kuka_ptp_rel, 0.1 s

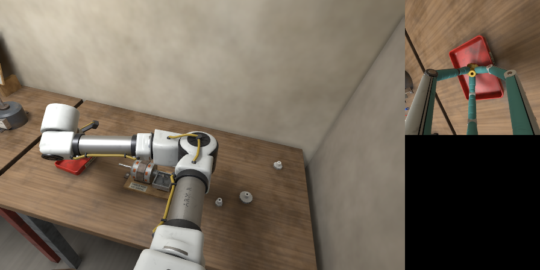R joints 91 1 -92 108 58 -77 -99, 525 286 35, 32 33 -89, -80 -41 -44, 10, tips 0 -12 199, 10 6 199, -9 5 199. Torso joints 239. Base. Camera 69 -238 703, 72 11 -68, 23 -97 9

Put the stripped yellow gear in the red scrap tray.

PTP_REL {A1 -0.03, A2 0.06, A3 -0.04, A4 0.03, A5 -0.05, A6 0.04, A7 0.00}
GRIP(0.0)
